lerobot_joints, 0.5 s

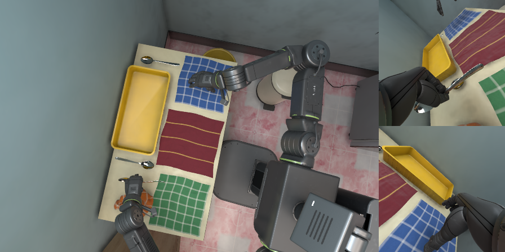R joints 110 88 -100 126 -107 69 -138, 451 -346 142, 0 0 -100, 100 0 0, 81, tips 13 -10 103, 18 89 104, 3 90 105, -11 90 102, -24 88 86. L joints 99 35 -99 81 112 -55 -34, 596 95 115, 8 6 -99, -31 95 4, 0, tips 13 -33 104, 18 -41 105, 3 -41 104, -11 -41 102, -24 -40 92. Torso joints 587. Base. Camera 442 -116 995, 2 -7 -100, -97 -26 0
{"right_j1.pos": 110.3, "right_j2.pos": 87.9, "right_j3.pos": -100.0, "right_j4.pos": 126.3, "right_j5.pos": -107.0, "right_j6.pos": 69.2, "right_j7.pos": -138.3, "right_grip.pos": 100, "right_thumb_x.pos": 12.5, "right_thumb_y.pos": -10.3, "right_thumb_z.pos": 103.3, "right_index_x.pos": 17.8, "right_index_y.pos": 89.0, "right_index_z.pos": 104.3, "right_middle_x.pos": 3.3, "right_middle_y.pos": 89.6, "right_middle_z.pos": 105.3, "right_ring_x.pos": -10.6, "right_ring_y.pos": 89.9, "right_ring_z.pos": 102.2, "right_little_x.pos": -23.7, "right_little_y.pos": 87.8, "right_little_z.pos": 85.8, "left_j1.pos": 99.2, "left_j2.pos": 35.3, "left_j3.pos": -99.3, "left_j4.pos": 80.7, "left_j5.pos": 112.0, "left_j6.pos": -54.5, "left_j7.pos": -34.0, "left_grip.pos": 0, "left_thumb_x.pos": 13.0, "left_thumb_y.pos": -32.9, "left_thumb_z.pos": 104.1, "left_index_x.pos": 18.0, "left_index_y.pos": -41.2, "left_index_z.pos": 105.1, "left_middle_x.pos": 3.4, "left_middle_y.pos": -41.1, "left_middle_z.pos": 103.9, "left_ring_x.pos": -10.9, "left_ring_y.pos": -41.3, "left_ring_z.pos": 102.4, "left_little_x.pos": -23.5, "left_little_y.pos": -39.5, "left_little_z.pos": 91.7, "t1.pos": 587.5, "forward.pos": 0.0, "left.pos": 0.0, "turn_left.pos": 0.0}

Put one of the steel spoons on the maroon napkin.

{"right_j1.pos": 110.3, "right_j2.pos": 87.9, "right_j3.pos": -100.0, "right_j4.pos": 126.3, "right_j5.pos": -107.0, "right_j6.pos": 69.2, "right_j7.pos": -138.3, "right_grip.pos": 100, "right_thumb_x.pos": 12.5, "right_thumb_y.pos": -10.3, "right_thumb_z.pos": 103.3, "right_index_x.pos": 17.8, "right_index_y.pos": 89.0, "right_index_z.pos": 104.3, "right_middle_x.pos": 3.3, "right_middle_y.pos": 89.6, "right_middle_z.pos": 105.3, "right_ring_x.pos": -10.6, "right_ring_y.pos": 89.9, "right_ring_z.pos": 102.2, "right_little_x.pos": -23.7, "right_little_y.pos": 87.8, "right_little_z.pos": 85.8, "left_j1.pos": 111.2, "left_j2.pos": 33.2, "left_j3.pos": -110.1, "left_j4.pos": 100.4, "left_j5.pos": 93.5, "left_j6.pos": -48.9, "left_j7.pos": 12.8, "left_grip.pos": 0, "left_thumb_x.pos": 15.4, "left_thumb_y.pos": -43.8, "left_thumb_z.pos": 100.2, "left_index_x.pos": 17.2, "left_index_y.pos": -39.1, "left_index_z.pos": 103.6, "left_middle_x.pos": 3.4, "left_middle_y.pos": -41.7, "left_middle_z.pos": 104.1, "left_ring_x.pos": -10.1, "left_ring_y.pos": -38.9, "left_ring_z.pos": 101.2, "left_little_x.pos": -23.1, "left_little_y.pos": -39.7, "left_little_z.pos": 91.8, "t1.pos": 587.4, "forward.pos": 0.0, "left.pos": 0.0, "turn_left.pos": 0.0}
